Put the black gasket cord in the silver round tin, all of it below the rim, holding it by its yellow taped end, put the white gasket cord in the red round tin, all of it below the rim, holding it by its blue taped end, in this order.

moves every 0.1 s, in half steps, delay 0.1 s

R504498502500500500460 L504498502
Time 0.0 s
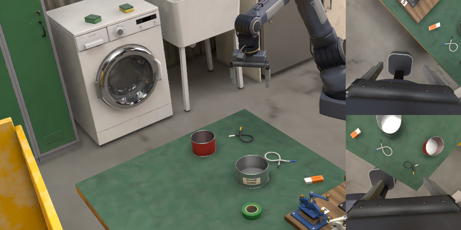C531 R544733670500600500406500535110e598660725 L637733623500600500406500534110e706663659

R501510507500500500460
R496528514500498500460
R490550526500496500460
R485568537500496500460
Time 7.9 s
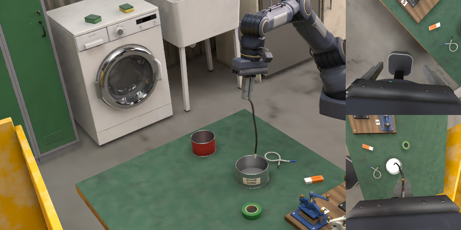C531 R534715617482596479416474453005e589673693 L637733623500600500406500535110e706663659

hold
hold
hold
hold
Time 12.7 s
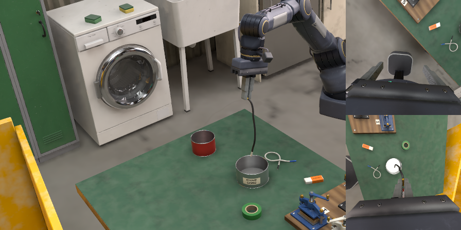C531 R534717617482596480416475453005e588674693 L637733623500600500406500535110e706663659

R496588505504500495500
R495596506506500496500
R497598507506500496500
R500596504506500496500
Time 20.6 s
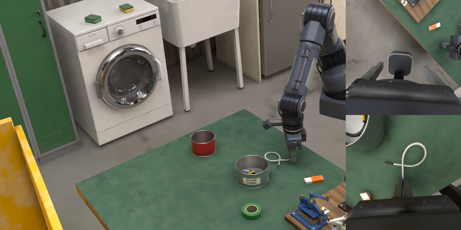C531 R573790631499600500508500600003e606675677 L637733623500600500406500535110e706663659

R495434502498504504500
R492422503498506504500e522470534
R489406504498506505500e521466540
R486396507498508505500e518466548
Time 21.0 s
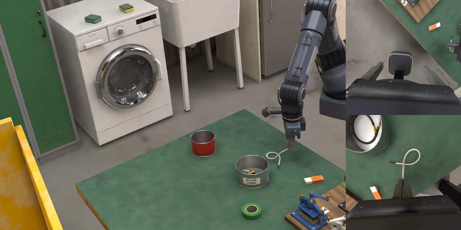C531 R571776631497600499511502599003e609668685 L637733623500600500406500535110e706663659

R483396508498508505500
R481400507498508505500
R481406509498506505500
R482416510498506504500
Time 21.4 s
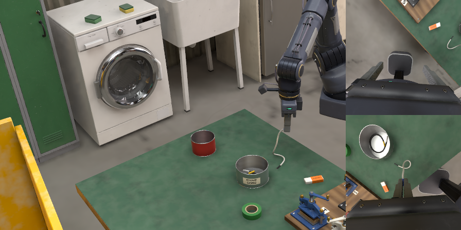C531 R567755633493600497517504599003e612662695 L637733623500600500406500535110e706663659

R481426509498506504500
R480434511498506504500
R480444511498506504500
R480450511498504504500
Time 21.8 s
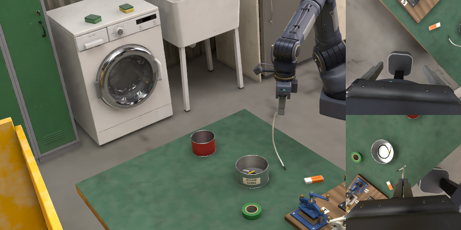C531 R563740635491599496521506598003e611660700 L637733623500600500406500535110e706663659

R475452513498504504500
R467450516497504503500
R459450519497504503500
R452448524498506504500
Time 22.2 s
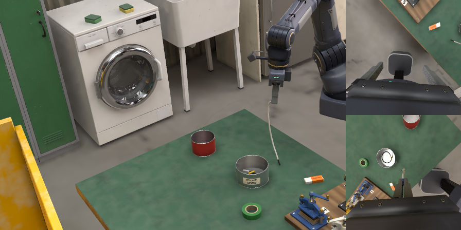C531 R558732637488599494523508597003e611660703 L637733623500600500406500535110e706663659

R441450528498508505500
R431450530496508505500
R421452534496508505500
R415456538495508506500
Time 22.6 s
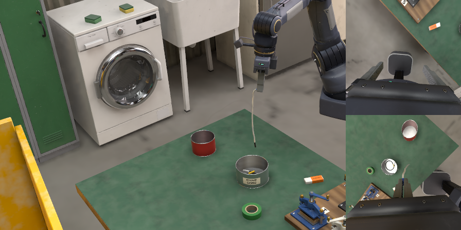C531 R546721642485599493527511596003e607660704 L637733623500600500406500535110e706663659

R409464540497508507500
R407470541495508506500
R404476542495508506500
R404482542495508506500
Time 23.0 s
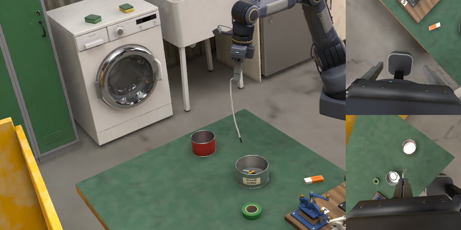C531 R525713651481598491533515593003e598664702 L637733623500600500406500535110e706663659

R409486540498508505500
R423492533496506505500
R438494527496506505500
R450494523
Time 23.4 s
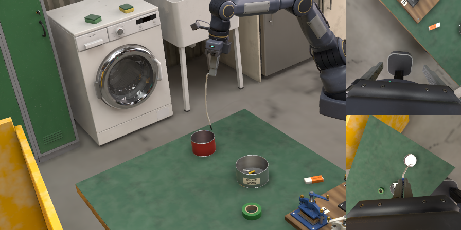C531 R506711659477597489537519591003e588671699 L637733623500600500406500535110e706663659

R463496518498502504500
R474498514498502504500
R488498508
hold
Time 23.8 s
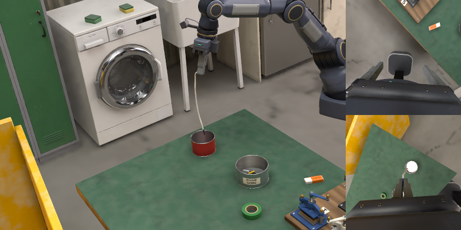C531 R499711662475596488538521590003e584674699 L637733623500600500406500535110e706663659

hold
hold
hold
hold
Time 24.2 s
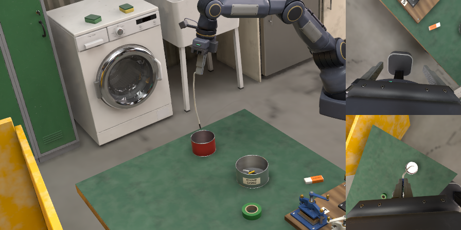C531 R499711662475596488538521590003e584674699 L637733623500600500406500535110e706663659

hold
hold
hold
hold
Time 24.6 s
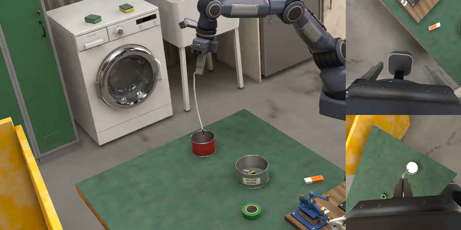C531 R499711662475596488538521590003e584674699 L637733623500600500406500535110e706663659

hold
hold
hold
hold
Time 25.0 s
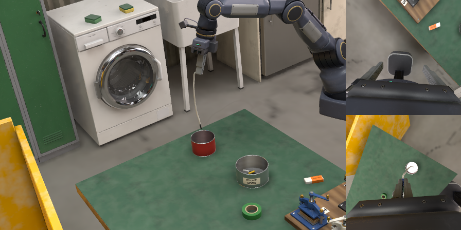C531 R499711662475596488538521590003e584674699 L637733623500600500406500535110e706663659

hold
hold
hold
hold
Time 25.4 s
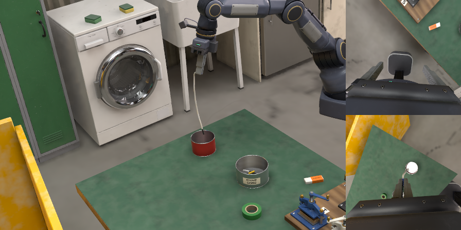C531 R499711662475596488538521590003e584674699 L637733623500600500406500535110e706663659

hold
hold
hold
hold
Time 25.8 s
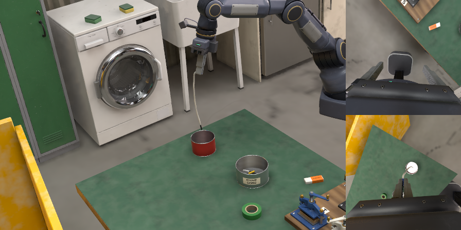C531 R499711662475596488538521590003e584674699 L637733623500600500406500535110e706663659

hold
hold
hold
hold
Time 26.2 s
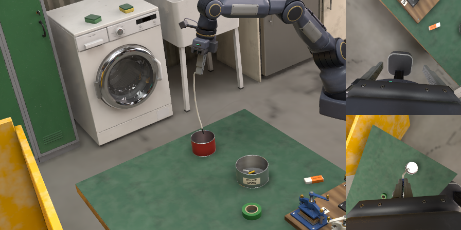C531 R499711662475596488538521590003e584674699 L637733623500600500406500535110e706663659

hold
hold
hold
hold
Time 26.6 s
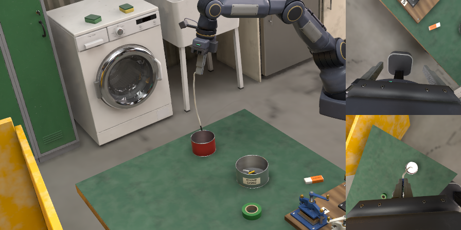C531 R499711662475596488538521590003e584674699 L637733623500600500406500535110e706663659

hold
hold
hold
hold
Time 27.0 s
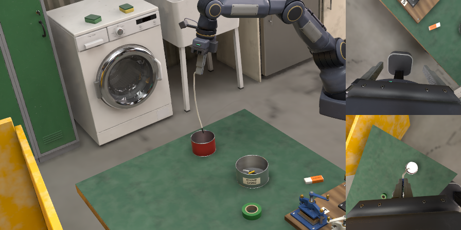C531 R499711662475596488538521590003e584674699 L637733623500600500406500535110e706663659

hold
hold
hold
hold
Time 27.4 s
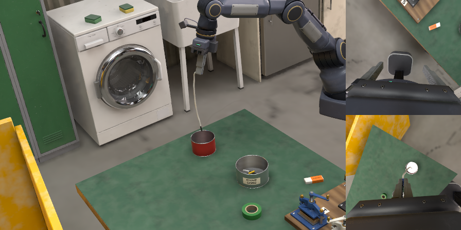C531 R499711662475596488538521590003e584674699 L637733623500600500406500535110e706663659

hold
hold
hold
hold
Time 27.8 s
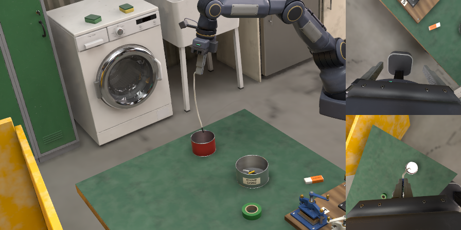C531 R499711662475596488538521590003e584674699 L637733623500600500406500535110e706663659

hold
hold
hold
hold
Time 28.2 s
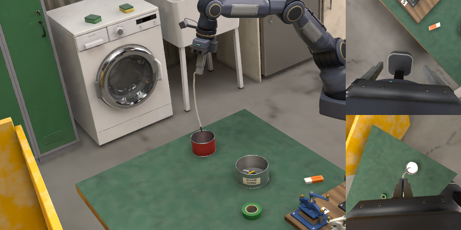C531 R499711662475596488538521590003e584674699 L637733623500600500406500535110e706663659

hold
hold
R502500501
R502520501501500498500
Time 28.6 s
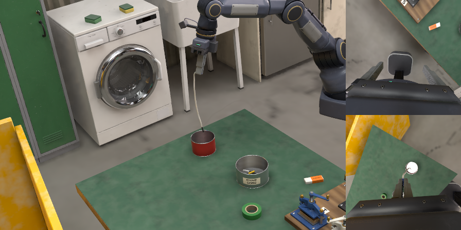C531 R499711662475596488538521590003e584674699 L637733623500600500406500535110e706663659

R504544502502500496500
R507574499502500495500
R511590496502500495500
R512600497502500495500e502504481
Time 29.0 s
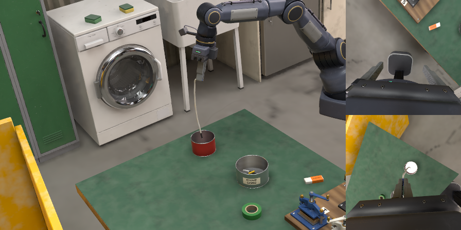C531 R499719662477597489539519590003e584674698 L637733623500600500406500535110e706663659

R509602500502500495500
R505600502503500493500
R504602502503500493500
R504600502503500493500
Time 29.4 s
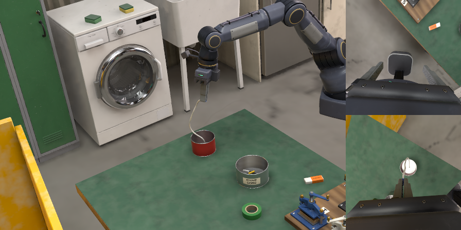C531 R500744662483598492540514591003e582677694 L637733623500600500406500535110e706663659

R505598504504490495500
R504592511510454498500
R499578517513416501500
R487576518514394502500
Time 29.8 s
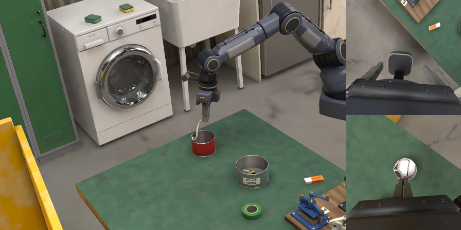C531 R500764663487599494521509597003e577682692 L637733623500600500406500535110e706663659

R476574515514388502500
R469574506514390502500
R471574500512392503500
R481566498509402504500
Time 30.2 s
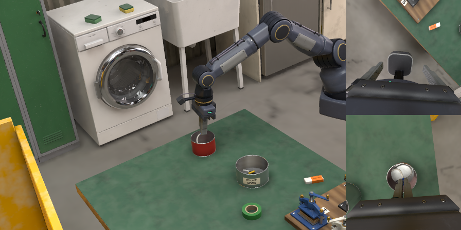C531 R495780665491599496446499584003e567693694 L637733623500600500406500535110e706663659

R492552499508410506500
R507530499508408506500
R519510497508398506500
R523500497509390504500e503488512
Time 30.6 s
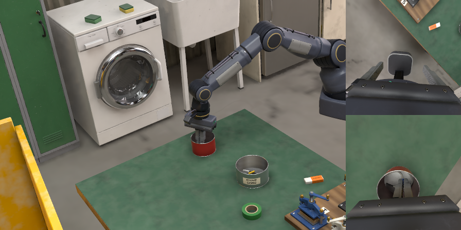C531 R494790664491599496405493532003e564696696 L637733623500600500406500535110e706663659

R523498497511394505500
R516498498507432503500
hold
hold
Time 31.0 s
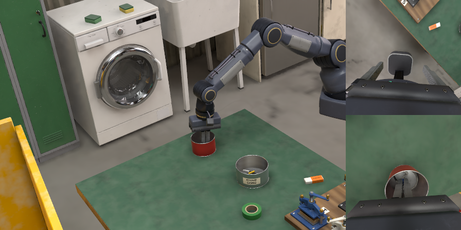C531 R497790664491599496405490472003e564694698 L637733623500600500406500535110e706663659

hold
hold
R502498501500500500515
hold
hold
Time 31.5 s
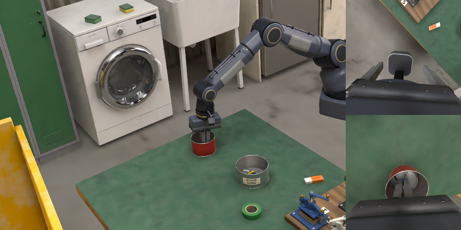C531 R497790664491600496405490472012e564694698 L637733623500600500406500535110e706663659

hold
hold
hold
R504486502
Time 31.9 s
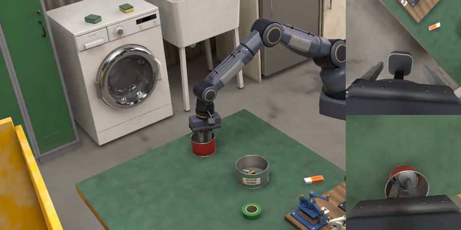C531 R497790664491600496405490472018e564694698 L637733623500600500406500535110e706663659

R505466502
R508438506
R510414507
R511398505499500502540
